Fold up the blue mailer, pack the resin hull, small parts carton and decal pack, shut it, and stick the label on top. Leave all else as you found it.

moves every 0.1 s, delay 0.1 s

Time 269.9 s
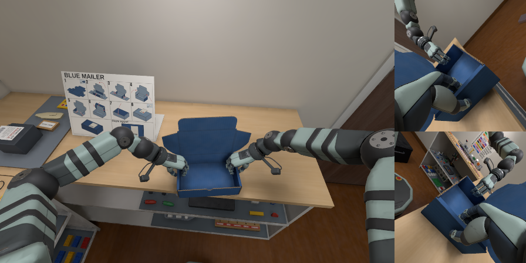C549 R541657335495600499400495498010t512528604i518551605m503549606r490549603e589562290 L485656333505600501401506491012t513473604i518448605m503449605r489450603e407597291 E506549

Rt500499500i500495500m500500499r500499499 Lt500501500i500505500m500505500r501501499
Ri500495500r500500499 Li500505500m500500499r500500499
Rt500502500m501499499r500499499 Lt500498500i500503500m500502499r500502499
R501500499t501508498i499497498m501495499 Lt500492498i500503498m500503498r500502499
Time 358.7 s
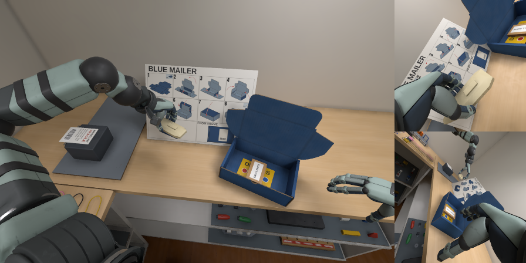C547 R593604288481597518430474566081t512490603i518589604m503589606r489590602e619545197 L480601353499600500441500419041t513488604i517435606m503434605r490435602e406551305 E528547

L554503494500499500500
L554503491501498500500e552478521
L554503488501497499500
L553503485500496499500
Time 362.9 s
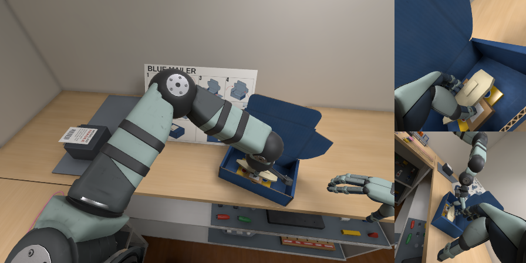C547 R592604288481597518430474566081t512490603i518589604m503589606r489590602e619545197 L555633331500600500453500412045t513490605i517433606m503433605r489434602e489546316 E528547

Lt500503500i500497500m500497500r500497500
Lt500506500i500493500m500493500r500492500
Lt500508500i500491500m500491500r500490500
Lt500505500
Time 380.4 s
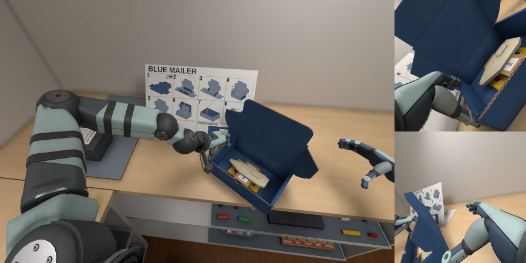C547 R606603316407534515515500599081t512469589i518610590m503610591r489611588e624572217 L523627345519597516426525438079t510506604i518417606m503413604r489414602e427562323 E528547

L505505491498491502500i500495497m502503502e523498508
L505505491498491502500i500495497e526497508
L505505491498490502500t503501500i500498500m502505501
L505505491499490502500i500501501
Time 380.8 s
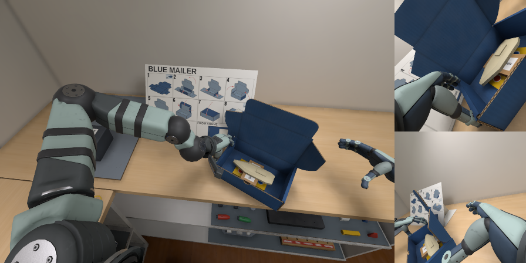C547 R606602316407534515515500599081t512469589i518610590m503610591r489611588e624572217 L525627342517597518435525428081t512507604i518412603m504411605r489414602e435560325 E528547

L506505491499491502500t502497501i500498499m500503501
L505504492498492501500t501485503i499501500m499506501
L503504494498494501500t501477503i499508502m500510501
Lt501479502
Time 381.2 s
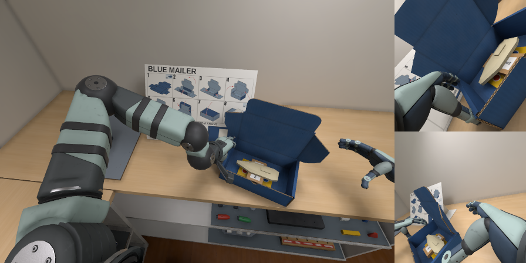C547 R606603316407534515515500599081t512469589i518610590m503610591r489611588e624572217 L527627339515597520444525421078t512501606i518412604m503410605r489414602e448556327 E528547

Lt501480500i500510502m500513501
Lt501495500i500505501m500510501
Lt501507500i500500501m500507501
L498508498t502514500i499497500m501505501
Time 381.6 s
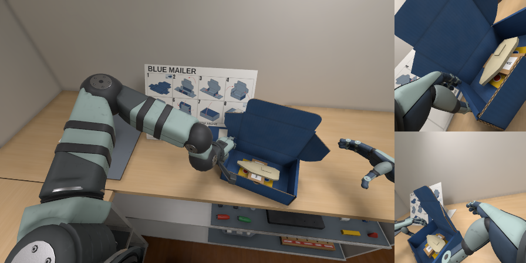C547 R606602315407534515515500599081t512469589i518610590m503610591r489611588e624572216 L528627339514597521445525420056t511484607i518418605m503412605r489414602e451555327 E528547

L498511498t502515499i499497499
L497511498t502511499i499497499m500504501
hold
Lt502501500i499499500m501507502
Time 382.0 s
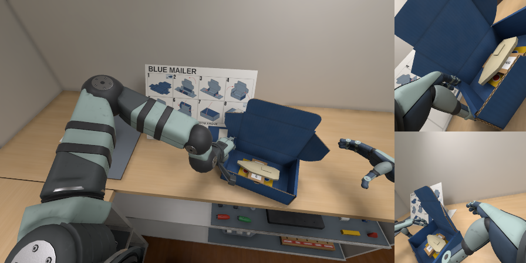C547 R606602316407534515515500599081t512469589i518610590m503610591r489611588e624572217 L528628339515596522446527421074t511499606i518414605m503410603r489414602e451556328 E528547

Lt502490501i499505501m501510502
R497500501 Lt502480501i499511502m501512502
R487499503500501500500 Lt502479500i499512502m501513502
R476499506 Lt502487500i499509502
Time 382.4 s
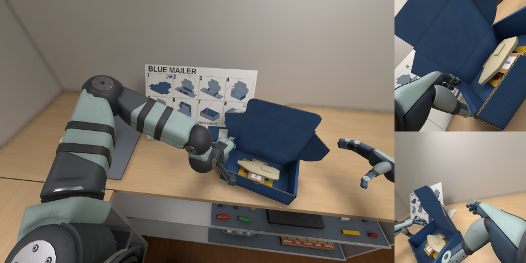C547 R605603316407534515516500599081t512469589i518610590m503610591r489611588e624572217 L528628339515596522446527421063t511489607i519416606m503411603r489414602e451556328 E528547

R470499507500502500500 Lt502496500i499506501m501510502
R470499505500503500500 Lt502506500i498507501m500508502
R479499498500505500500 Lt502511500i498504501m500507503
R486500491500507500500 Lt502514500i498502501m500506503
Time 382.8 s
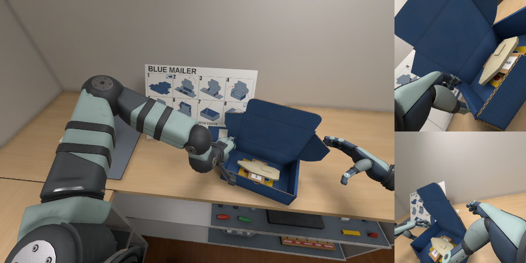C547 R594602318408534518519500598081t512469589i518610590m503610591r489611588e624573216 L528628339516596522446527421057t510485607i519418606m503412603r489414602e451556328 E528547

R486501481500512500500 Lt502513499i499500500m501505502
R479503476500516500500 Lt502510499i499500500m501505502
R473504479500519500500
R469504486500519500500e498507479 Lt502497500i499504500m501507502
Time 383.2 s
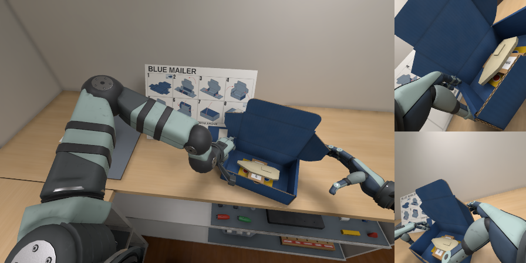C547 R587603311413534536538500593081t512469589i518611590m503610591r489611588e625573204 L528628339515596522446527421073t511499606i519417606m502411603r489414602e451556328 E528547

R466503494500519500500i500499500e499509493 Lt502486501i499509501m501510502
R465502500500519500500 Lt502479501i498513502m501512502
R465501508500518500500m501500500 Lt502483500
R466501515500518500500i501497502 Lt503494500i498504500m501510502
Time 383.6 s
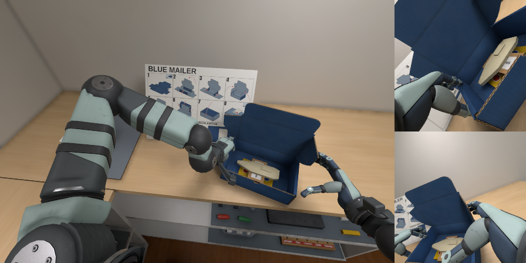C547 R574604310427534559563500578081t512469589i517612588m503611591r489611588e624576200 L528627340515596523446527421057t509487607i519424608m502411603r489414602e451556328 E528547

R468500521500518500500m501499500 Lt503505500i498498499m502508502
R472500522500517500500 Lt503510500i498496499m502506502
R481500515500511500500i500496503 Lt503512500i498494499
R493500506500503500500 Lt503512499i498494498m502505502
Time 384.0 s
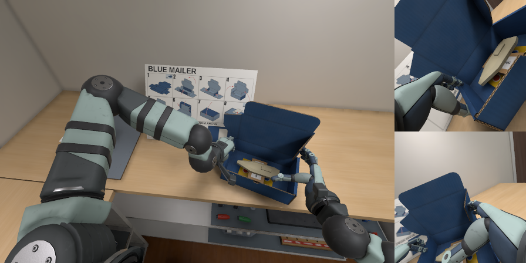C547 R563604318444534575580500560081t512469589i518612588m504610591r489611588e623580218 L528627339516596522446527421060t509490607i519424608m502411603r489414602e451556328 E528547

R508500495500493500500i500495503m499500500 Lt503510499i498494498m502505502
R519500487500486500500i500496503 Lt503500500i498498499m502507502
R526499482500484500500 Lt503488501i498504500m502510503
R528499480500484499500 Lt503479501i498508501m502513503
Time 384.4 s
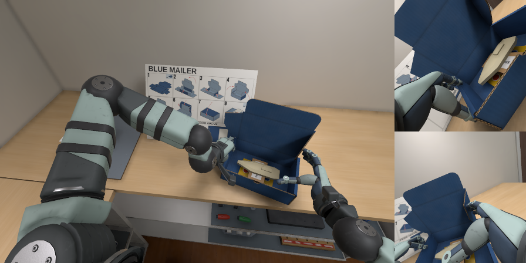C547 R567604314436534569573500568081t512469589i517609590m503610591r489611588e624578214 L528628339515596522445527421069t510498606i520422607m502410603r489414602e451556328 E528547

R530498480499484499500
R529498482499486500500 Lt503488500
R519499488500491500500i500502499 Lt503495500i498504500m501511502
Lt503501500i497501499m501510502
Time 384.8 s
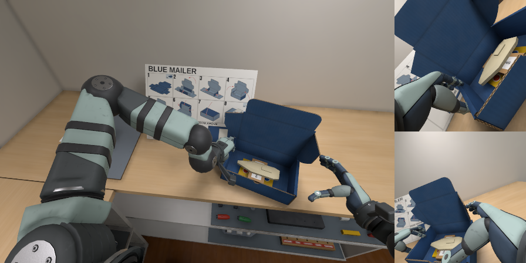C547 R579603306423534554558500582081t512469589i518607592m503610591r489611588e624574195 L528627340516596523445527421052t510483607i520425608m502411603r489414602e451556328 E528547

Ri500502498 Lt503508500i498498499m501508502
R498499501i500501499 Lt503511500i498495499m502507502
Lt503513499i498494498m502505502
Lt503512499i498493498
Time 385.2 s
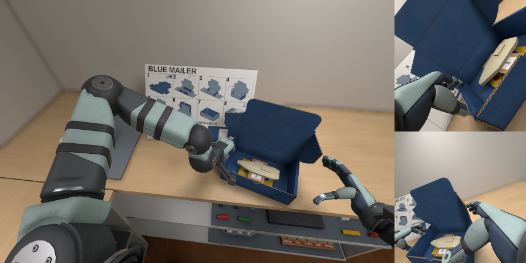C547 R580603305422534553556500583081t512469589i518610590m503610591r489611588e624574193 L528627339516596522445527421060t510490607i520424608m502411603r489414602e451556328 E528547

R499500501 Lt503507500i498495499
R499500502 Lt502496501i498500500m502509503
Lt502485501i498505500m502511503
Lt502479501i497509501m501513503
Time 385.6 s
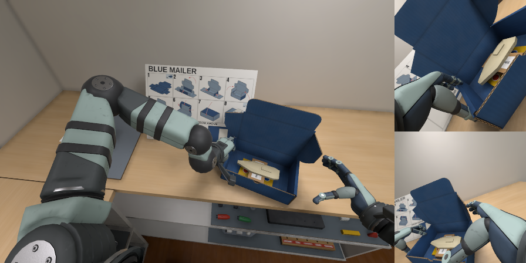C547 R580603305422534553556500583081t512469589i518610590m503610591r489611588e624574194 L528628339515596522445527421069t511497606i520422607m502409603r489414602e451556328 E528547

Lt503482500m501514503
Lt503490500m501513503
R501500498499499496500t500503503i500497503m500497503r500497503 L497503499496501503500t503500501i498502500m502509502r500497499
R505499493498498487500t500506506i500493506m500493506r500493506 L497493499496503503500t503520498i499486495m502496497r500490496
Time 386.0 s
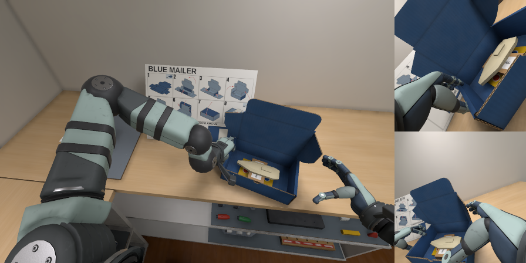C547 R580603305423535553556500583081t512469589i518610590m503610591r489611588e624574194 L528627339515596522445527421052t510482607i520425608m502411604r489414602e451556328 E528547

R508497490497498481500t500510508i500490508m500490508r500490508 L495484499495503500500t502540489i500469486m502485492r500480490
R507497489497498479500t500510507i500489508m500489508r500489508 L492476499493503496500t502544481i498469484m502479488r500479487
R505499490497498479500i500489507m500489507r500489507 L487475500489504491500t498531484i498481489
R503502493496497479500t500505503i500488507m500489507r500489506 L482477503484505486500t501514490i499491493m500491494r500493494
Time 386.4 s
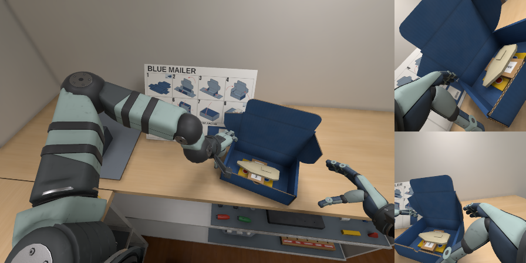C547 R583604301433556549552489585081t512479597i518599599m503599600r489599597e622571190 L526621338518597514442522422081t512523596i519396595m504396595r489394591e443553326 E528547

R501505497496497479500t500504502i500489505m500489504r500489504 L479479507481504483500t501504495i500496496
R498508501496497479500t500505503i500488504m500488503r500489502 L478480509481504483500i500497497
R498510502497498479500t500507504i500489502m500488501r500490501 L478481511481504482500
R498512502497498479500t500507503i500491500m500489500r500490500e503499519 L477482513480504482500
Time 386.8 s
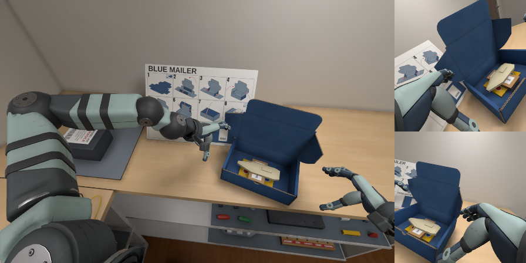C547 R585607300452577542543479588081t512485601i518585605m503585605r489585602e624569192 L518612341540590486441515421081t513531589i518390590m504390591r489389588e418559317 E528547

R497512502497498480500t500508503i500495500m500491500r500494500 L477484514480504482500
R496512503496497480500t500510502i500496500m500496500r500495500 L477484515480505482500
R495512504497497480500t500511501i500496500m500497500r500496500 L481487516481505483500
R493512506497498482500t500511500i500496500r500496500 L488489519481504483500
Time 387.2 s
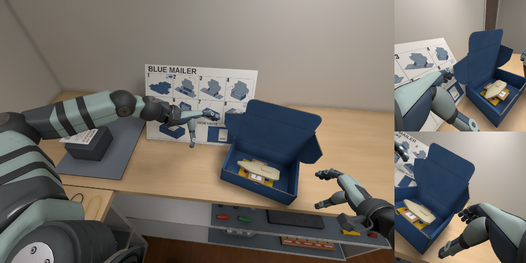C547 R585613301476590537533472590068t512496605i518577605m503575606r489577602e625568200 L510604347560569459438507422081t513531588i518390590m504390591r489389588e406566309 E528547

R493513509497499484500t500502500m500497499 L500493523480504483500
R492513511498499486500t501513501i500490500m500495500 L514498527480504483500e525513524
R491513513498498487500t500501500i500499500m501500500 L518501522485503487500
R490513513498498487500t500502500i500499500m500500501 L511502510493502493500
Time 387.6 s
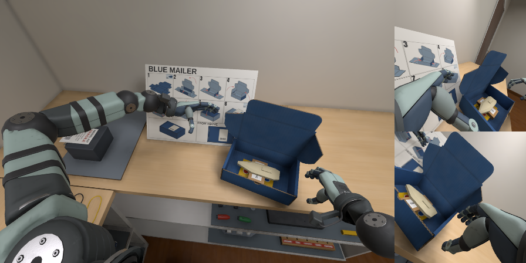C547 R582619305496594533524469592052t513506605i518569605m503571605r489574602e624566214 L512601356570539440435500424081t513531588i518390590m504390591r489389588e411570313 E528547

R491510509499499490500t500498499i500505500m500502500
Rt500499499
R499500499500500499500 L499498497500499500500
Rm500501500
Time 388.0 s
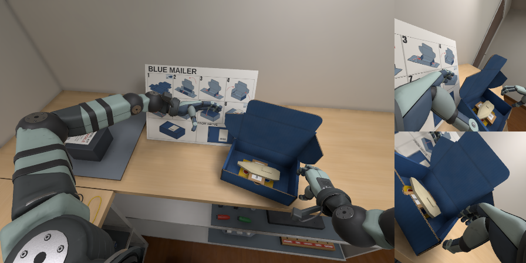C547 R580622309506595532519468593055t513505605i518573605m503573605r489574602e622565225 L513601357570534438434500425081t513531588i518390590m504390591r489389588e414572315 E528547

hold
hold
hold
R500500497
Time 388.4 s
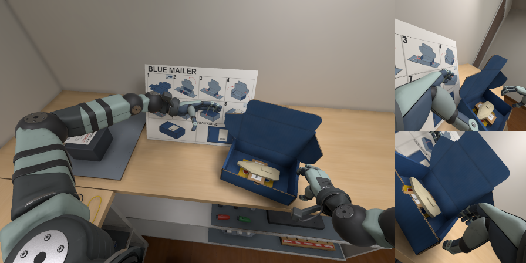C547 R580622309506595531518468593056t513505604i518574605m503574605r489574602e621565225 L513601358571534438434500425081t513531588i518390590m504390591r489389588e414572315 E528547

R501500497
hold
hold
hold
